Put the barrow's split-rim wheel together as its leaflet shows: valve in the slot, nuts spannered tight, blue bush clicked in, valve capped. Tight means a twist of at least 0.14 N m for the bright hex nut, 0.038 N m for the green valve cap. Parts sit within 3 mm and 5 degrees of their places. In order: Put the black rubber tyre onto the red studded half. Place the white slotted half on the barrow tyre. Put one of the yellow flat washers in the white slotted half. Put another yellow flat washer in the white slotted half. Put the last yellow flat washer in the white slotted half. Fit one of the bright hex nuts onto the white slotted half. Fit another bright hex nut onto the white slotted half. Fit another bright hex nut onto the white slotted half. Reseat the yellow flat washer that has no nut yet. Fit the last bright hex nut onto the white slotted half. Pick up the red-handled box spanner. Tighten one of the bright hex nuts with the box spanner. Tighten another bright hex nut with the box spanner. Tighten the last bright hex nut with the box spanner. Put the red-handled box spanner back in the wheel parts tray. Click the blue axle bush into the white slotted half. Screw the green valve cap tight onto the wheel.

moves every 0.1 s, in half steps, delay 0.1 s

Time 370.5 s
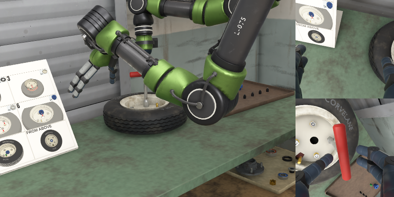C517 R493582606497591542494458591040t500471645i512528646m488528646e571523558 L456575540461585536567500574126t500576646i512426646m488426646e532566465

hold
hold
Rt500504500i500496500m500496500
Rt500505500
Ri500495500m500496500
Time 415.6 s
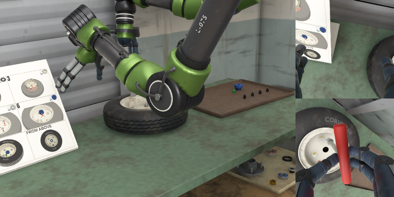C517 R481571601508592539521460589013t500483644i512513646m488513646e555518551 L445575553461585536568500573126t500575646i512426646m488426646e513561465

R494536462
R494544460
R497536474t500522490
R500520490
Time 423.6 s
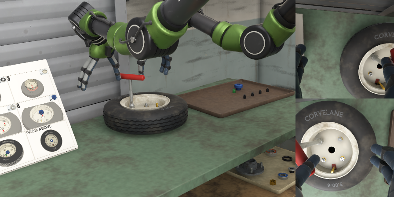C517 R500583604486598517576500565089t500446646i512553646m488553647e583549550 L456583586487598516576500565126t500575646i512426646m488426646e501535494

R470456543 L533456450
R435450571 L570454424
R399462546 L606466449
R380480505 L625484490
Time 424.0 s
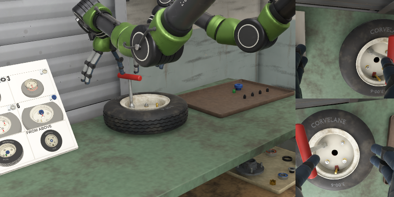C517 R494577609487598516576500565089t500446646i512553646m488553647e579545553 L462577580486598516576500565126t500575646i512426646m488426646e504539492

R401516478 L604516517
R442548477 L564548515
R487552505 L518552490
R517536531 L488536462
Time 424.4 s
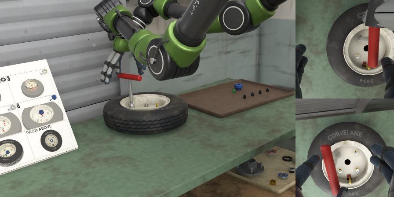C517 R480579608487598516576500565089t500446646i512553646m488553647e568532556 L476580581486598516576500565126t500575646i512426646m488426646e513547489

R524514538 L479514457
L485502468
R510500510
hold
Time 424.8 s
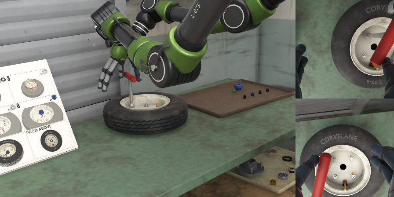C517 R482583613487598516576500565089t500446646i512553646m488553647e569531558 L474583576486598516576500565126t500575646i512426646m488426646e513550485

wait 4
R501496496 L502498498
L499498496
hold
hold
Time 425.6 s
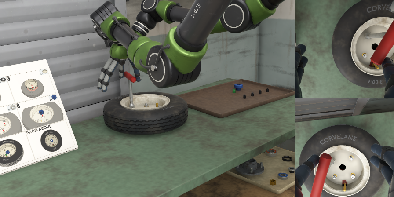C517 R482583614486598516576500565089t500446646i512553646m488553647e569530559 L473583576486598516576500565126t500575646i512426646m488426646e513550485

R502498498
hold
hold
R530498508 L475498487
R561498516 L445498479
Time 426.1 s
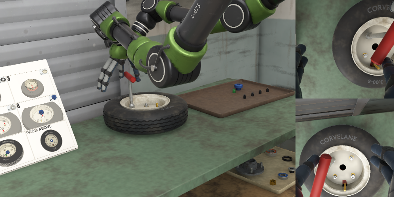C517 R482583614486598516576500565089t500446646i512553646m488553647e569530559 L473583576486598516576500565126t500575646i512426646m488426646e513550485

R586498509 L420498488
R591500487 L414498508
R581500459 L424498538
R566500433 L439498562
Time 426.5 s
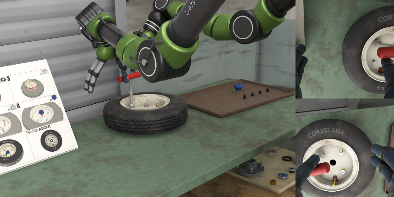C517 R494583614486598516576500565089t500446646i512553646m488553647e576539557 L461583575487598516576500565126t500575646i512426646m488426646e508547486

R536500417t500499499 L470496580
R511496416 L494494579
R499482457 L506480538
R491466508 L513464485
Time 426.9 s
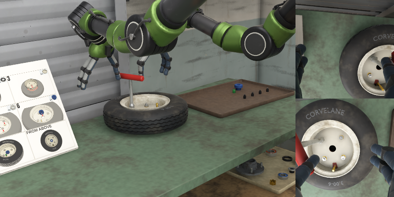C517 R500583603486598517576500565090t500446645i512553646m488553647e583550549 L456583587487598516576500565126t500575646i512426646m488426646e501533495

R464454554 L541454440
R426452568 L576456425
R394466539 L609470457
R383486496 L622490497
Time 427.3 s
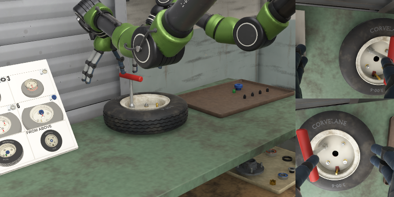C517 R493577610487598516576500565090t500445645i512553646m488553647e578544553 L462576580486598516576500565126t500575646i512426646m488426646e504540491

R411522476 L596524519
R454550483 L553550511
R508550521 L497550474
R549532549 L454532444
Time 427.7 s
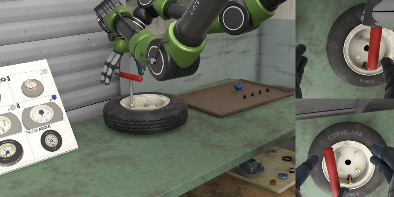C517 R480580608487598516576500565090t500445645i512553646m488553647e568532556 L476580581486598516576500565126t500575646i512426646m488426646e513547489

R582512550 L421512445
R601504524 L404502471
R600500481t500501501 L407498513
R586500443 L419496552
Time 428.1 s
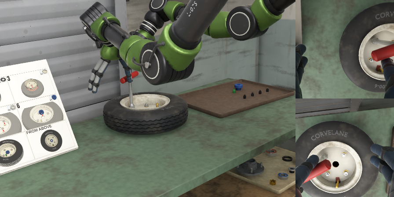C517 R492583615486598516576500565090t500445645i512553646m488553647e574536558 L464583574487598516576500565126t500575645i512426646m488426646e509548485

R554498415 L451496580
R523496405 L482494588
R505482446 L500480547
R494466501 L511464492
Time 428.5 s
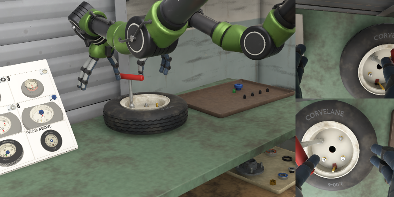C517 R500583603486598517576500565089t500446646i512553646m488553647e583550549 L456583586487598516576500565126t500575646i512426646m488426646e501534494

R464454552 L541454442
R427452570 L576454425
R394466539 L609468457
R383486496 L622490497
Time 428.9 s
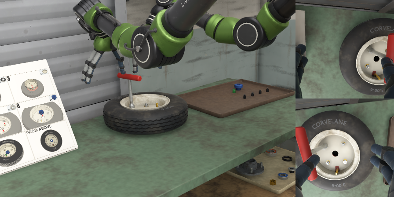C517 R493577610487598516576500565089t500446646i512553646m488553647e578544553 L462576580486598516576500565126t500575646i512426646m488426646e504540491

R409522474 L598524518
R452550484 L553552511
R508550519 L497550476
R549532549 L454532444
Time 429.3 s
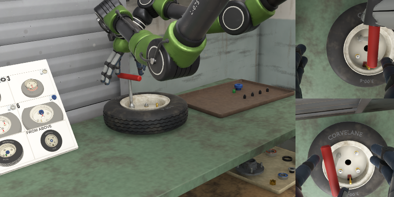C517 R480580608487598516576500565089t500446646i512553646m488553647e568532556 L476580581486598516576500565126t500575646i512426646m488426646e513547489

R584512550 L421512445
R601504524 L406502469
R600500481 L407500513
R586500443 L419496552
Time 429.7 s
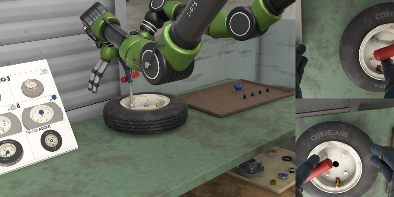C517 R492583615486598516576500565090t500446646i512553646m488553647e574536558 L464583574487598516576500565126t500575646i512426646m488426646e509548485

R554500415 L450496582
R524496407t500500499 L482492588
R503482448 L502480547
R494466501 L512464491
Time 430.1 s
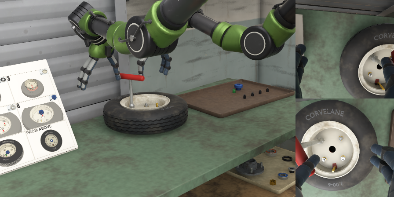C517 R500583603486598516576500565089t500447646i512553646m488553647e583550549 L456583586487598516576500565126t500575646i512426646m488426646e501534495

R464454552t500499500 L539454443
R428452568 L575454427
R394466539 L609468457
R383486496 L624490497
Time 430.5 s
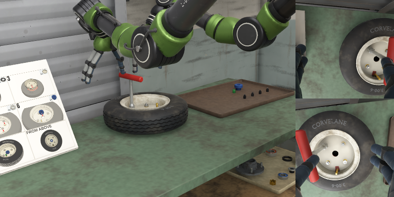C517 R493577610487598516576500565090t500446645i512553646m488553647e578544553 L462576580486598516576500565126t500575646i512426646m488426646e504540491

R409522476 L598524518
R452550484 L553552511
R508550519 L497550474
R549532549 L454532444
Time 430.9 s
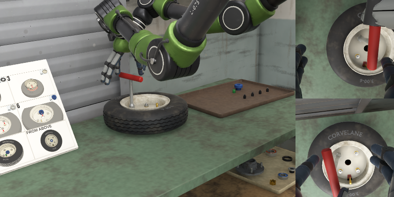C517 R480580608487598516576500565090t500445645i512553646m488553647e568532556 L476580581486598516576500565126t500575646i512426646m488426646e513547489

R582512550 L421512445
R601504524 L404502471
R600500479 L407500513
R586500443 L419496552
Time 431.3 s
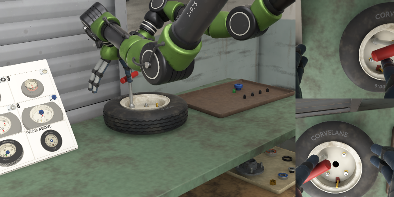C517 R491583615486598516576500565090t500445645i512553646m488553647e574536558 L464583574487598516576500565126t500575645i512426646m488426646e509548485

R554498415 L451496580
R524496407 L482492588
R505482448 L500480547
R494466501 L511464494
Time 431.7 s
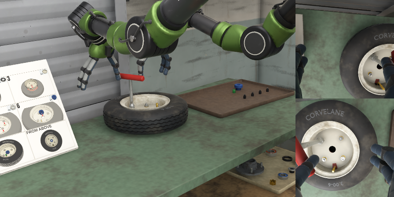C517 R500583603486598517576500565090t500446645i512553646m488553647e583550549 L456583586487598516576500565126t500575646i512426646m488426646e501534494

R464454552 L539454443
R435452571 L570454422
R436464556 L569466437
R459478531
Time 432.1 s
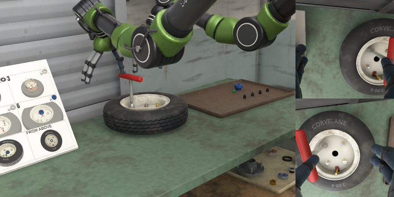C517 R494576610487598516576500565090t500446645i512553646m488553647e578544553 L462576579486598516576500565126t500575646i512426646m488426646e504540491

L521492483
hold
hold
hold
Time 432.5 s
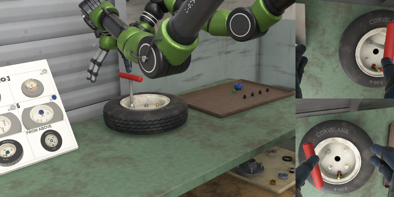C517 R490575613487598516576500565090t500446645i512553646m488553647e574537557 L465575576486598516576500565126t500575646i512426646m488426646e508545488

R459500480 L544500517
R423506463 L581506534
R422530461 L581532534
R457552478 L548554515
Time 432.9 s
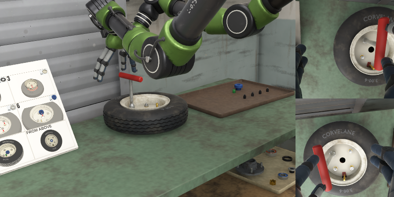C517 R483575610487598516576500565090t500446645i512553646m488553647e571534557 L472576580486598516576500565126t500575646i512426646m488426646e510546489

R510550518 L495550477
R551532551 L454530444
R584512552 L419510445
R601502526 L404502471
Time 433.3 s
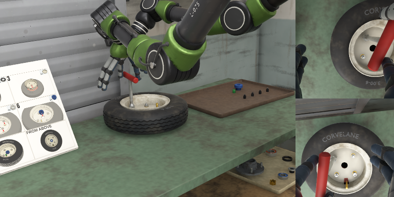C517 R483583613487598516576500565090t500445645i512553646m488553647e569532557 L472582577486598516576500565126t500575645i512426646m488426646e513549486

R600498481 L405500514
R586498443 L419498552
R554500415 L451496580
R524496407 L482494588
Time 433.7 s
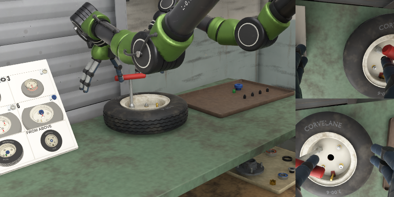C517 R498583610486598516576500565090t500445645i512553646m488553647e580544554 L457583579487598516576500565126t500575646i512426646m488426646e504542489

R505482448 L502480547
R494466501 L511464494
R464454551 L541454442
R426452568 L577454427
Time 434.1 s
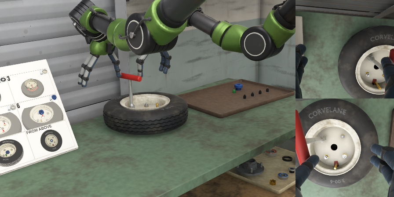C517 R499580604486598516576500565090t500446645i512553646m488553647e583550548 L456580586487598516576500565126t500575646i512426646m488426646e501532496

R394466539 L609468457
R383486496 L622488497
R409522476 L595524517
R452550484 L553552511
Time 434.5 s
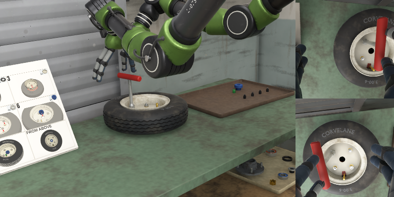C517 R483576609487598516576500565090t500446645i512553646m488553647e571535556 L472576580486598516576500565126t500575646i512426646m488426646e510545489

R508550521 L497550474
R551534549 L456532444
R584512550 L421512445
R601504524 L406502471
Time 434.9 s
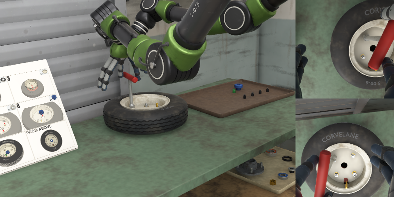C517 R484582613487598516576500565090t500445645i512553646m488553647e569532557 L472583577486598516576500565126t500575646i512426646m488426646e513549486

R598500480 L405500514
R586500443 L419496552
R554498415 L450496582
R524496407 L482492590
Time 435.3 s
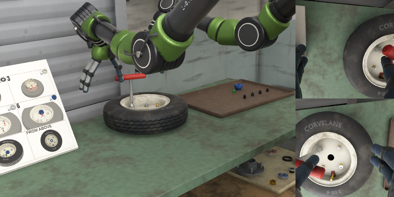C517 R498583610486598516576500565090t500445645i512553646m488553647e580544554 L457583579487598516576500565126t500575646i512426646m488426646e504542489

R505482448 L502480547
R494466501 L512464491
R464454552 L541454442
R426452568 L577454427
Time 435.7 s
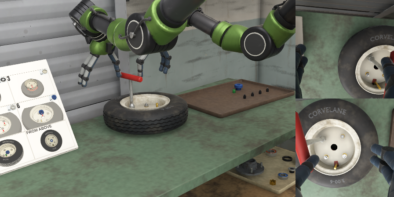C517 R499580604486598516576500565090t500446645i512553646m488553647e583550548 L456580585487598516576500565126t500575646i512426646m488426646e501532496

R394466539 L609468457
R383486496 L622490497
R409522476 L595524517
R452550484 L553552511
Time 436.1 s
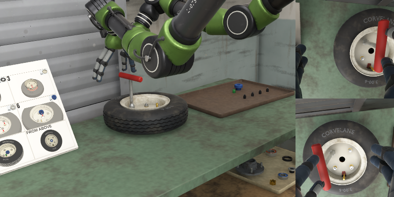C517 R483576609487598516576500565090t500446645i512553646m488553647e571535556 L472576580486598516576500565126t500575646i512426646m488426646e510545489

R508550519 L497550474
R549532549 L456532444
R584512550 L421510445
R601502524 L404502471
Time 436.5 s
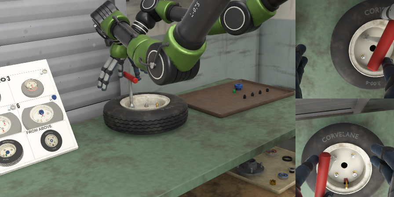C517 R484582613487598516576500565090t500445645i512553646m488553647e569532557 L472583576486598516576500565126t500575646i512426646m488426646e513549486

R600500479 L405500516
R586500443 L419498552
R554500415 L452496582
R524496407 L482494588
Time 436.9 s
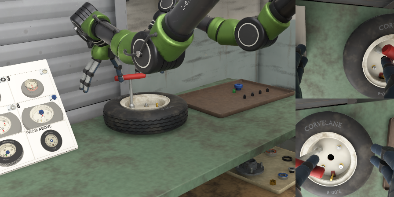C517 R498583610486598516576500565090t500446645i512553646m488553647e580544554 L457583579487598516576500565126t500575646i512426646m488426646e504542489

R503482446 L502480547
R494466501 L511464492
R464454552 L541454442
R428452568 L577454427
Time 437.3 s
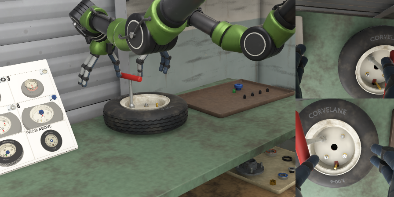C517 R499580604486598516576500565090t500446645i512553646m488553647e583550548 L456580586487598516576500565126t500575646i512426646m488426646e501532496

R394466539 L609468457
R383486496 L622488497
R409522476 L595524517
R452550484 L553552511
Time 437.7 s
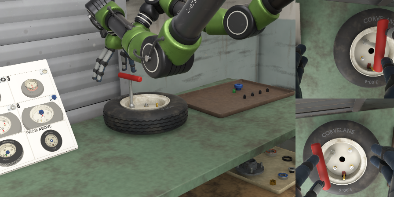C517 R483576609487598516576500565090t500446645i512553646m488553647e571535556 L472576580486598516576500565126t500575646i512426646m488426646e510545489

R508550521 L499550474
R549532549 L456532444
R584512550 L421510445
R601504524 L404502471
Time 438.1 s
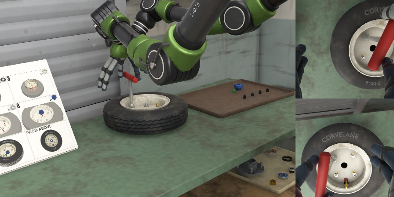C517 R484582613487598516576500565090t500445645i512553646m488553647e569532557 L472583577486598516576500565126t500575645i512426646m488426646e513549486

R600500479 L405500514
R586500443 L419498552
R554500415 L452496582
R523500403 L482496592
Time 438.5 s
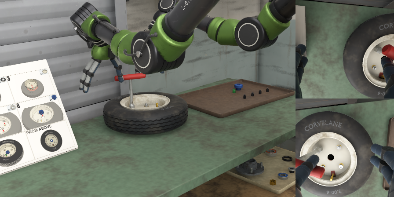C517 R498583610486598516576500565090t500445645i512553646m488553647e580544554 L457583579487598516576500565126t500575646i512426646m488426646e504542489

R504498423 L503496571
R498498453 L506496540
hold
hold
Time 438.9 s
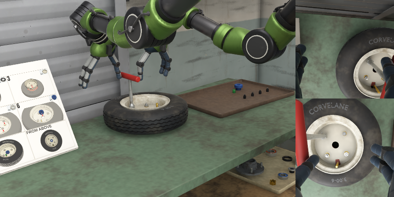C517 R500583600486598517576500565090t500446645i512553646m488553647e584552546 L456583590487598516576500565126t500575646i512426646m488426646e500529498

Lt500501500
L504498499
hold
hold
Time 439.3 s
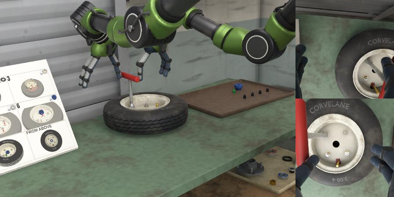C517 R499583599486598516576500565090t500446645i512553646m488553647e583552546 L456583590486598516576500565126t500575646i512426646m488426646e500529498

Lt500501499
hold
L504498497
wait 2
R503482522 L503480473
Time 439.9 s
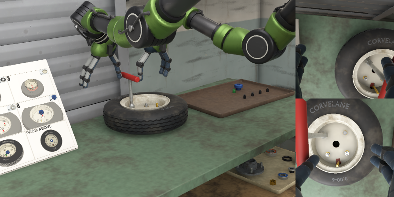C517 R499583599486598516576500565090t500446645i512553646m488553647e583552546 L456583590486598516576500565126t500575645i512426646m488426646e500529498

R498466547t500500501 L507464447
R466452572 L537452423
R428452574t500501500 L575454419t500499500
R394464539t500500499 L609468453
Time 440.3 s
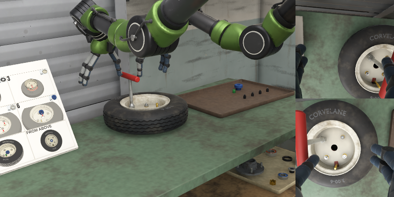C517 R498579605487598516576500565090t500446646i512553646m488553647e581548550 L457579584486598516576500565126t500576645i512426646m488426646e502536494

R383486496 L622490495
R411522476 L595524517
R451550482 L555552511
R494550511 L511550483
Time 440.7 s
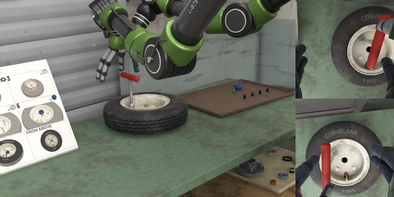C517 R481576609487598516576500565090t500446645i512553646m488553647e569532556 L474576580486598516576500565126t500575645i512426646m488426646e512547489

R520532535 L486532460
R524512538 L479510459
hold
R510498508t500501501
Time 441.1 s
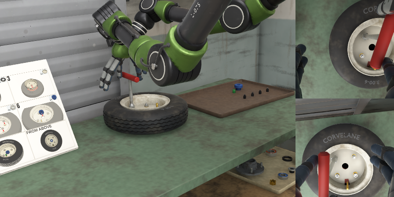C517 R481583612487598516576500565091t500445645i512553646m488553647e569531558 L474583577486598516576500565126t500576645i512426646m488426646e513550485

L499498494t500499501
hold
Rt500502500
Rt500502500 Lt500498501
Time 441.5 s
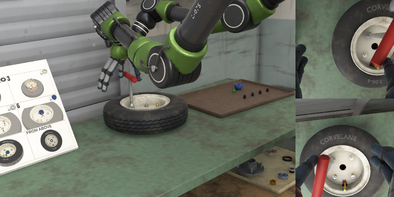C517 R482583613486598516576500565091t500445646i512553646m488553647e569530559 L474583576486598516576500565126t500576645i512426646m488426646e513551485

hold
L500500498t500498502
Lt500498502
hold
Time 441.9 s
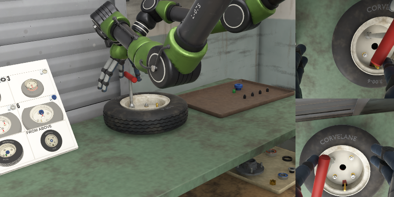C517 R482583613486598516576500565090t500446646i512553646m488553647e569530559 L473583576487598516576500565126t500576645i512426646m488426646e513551485

L500498498t500497501
hold
hold
Lt500498500
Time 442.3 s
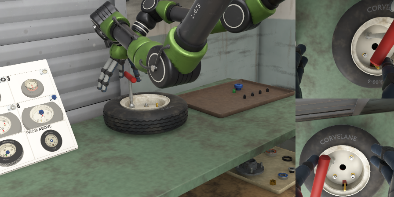C517 R482583613486598516576500565090t500446646i512553646m488553647e569530559 L473583576487598516576500565126t500575646i512426646m488426646e513550485

R517498503 L488498492
R542498514 L463498481
R551498518 L452498477t500499500
R542498514 L461498481
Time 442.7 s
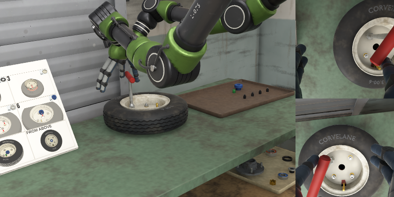C517 R484583614486598516576500565090t500446646i512553646m488553647e570532559 L471583575486598516576500565126t500574646i512426646m488426646e512550484

Lt500499500
hold
Lt500497501
Rt500503500 Lt500496502
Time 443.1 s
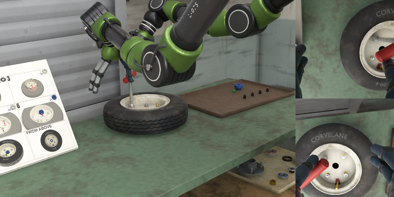C517 R489583616486598516576500565091t500444645i512553646m488553647e573535559 L467583573487598516577500564126t500577644i512426646m488426646e510549484

R505500497
R514500497t500504500 L489498498t500495502
R524500497t500504501 L479498498t500494502
R524500497t500504501 L479498498t500494503
